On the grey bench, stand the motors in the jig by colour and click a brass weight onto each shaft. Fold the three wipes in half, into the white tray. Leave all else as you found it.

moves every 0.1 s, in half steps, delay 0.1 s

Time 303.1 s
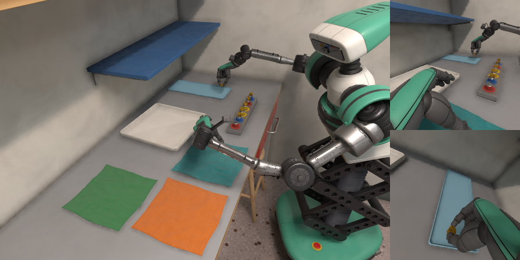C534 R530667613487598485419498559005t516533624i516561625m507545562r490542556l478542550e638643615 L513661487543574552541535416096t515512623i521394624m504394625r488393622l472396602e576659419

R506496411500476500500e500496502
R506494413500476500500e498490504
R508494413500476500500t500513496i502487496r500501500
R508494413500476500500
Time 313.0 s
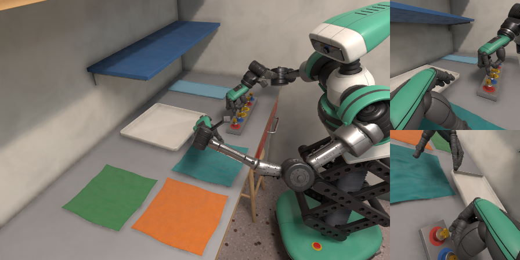C534 R537664528496600497405495470000t521544580i517548625m506544574r490540566l478539559e607654602 L513661487543574552541535416096t515512623i521394624m504394625r488393622l472396602e576659419

R504510502485486517500
R504512504485484517500
R504514502487486515500
R504514502489490511500
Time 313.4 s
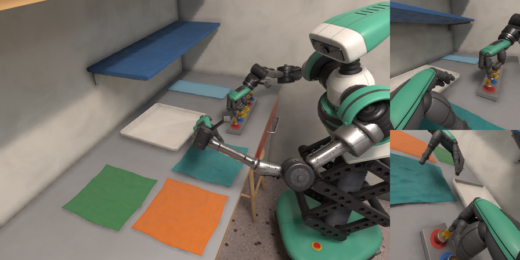C534 R538667529486598486410481461000t521544580i517548625m506544574r490540566l478539559e618653607 L513661487543574552541535416096t515512623i521394624m504394625r488393622l472396602e576659419

R502512500
R502508500498498502500
R500504500500500502500
hold
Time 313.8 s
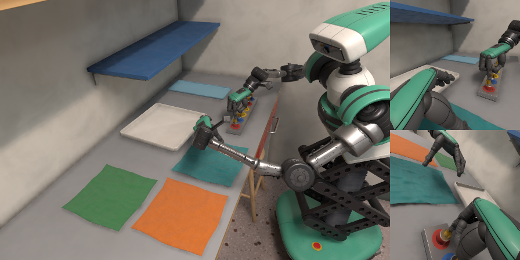C534 R538669528483597483411478460000t521544580i517548625m506544574r490540566l478539559e621652609 L513661487543574552541535416096t515512623i521394624m504394625r488393622l472396602e576659419

R500500500
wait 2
R500502500
R500504502
R500506502
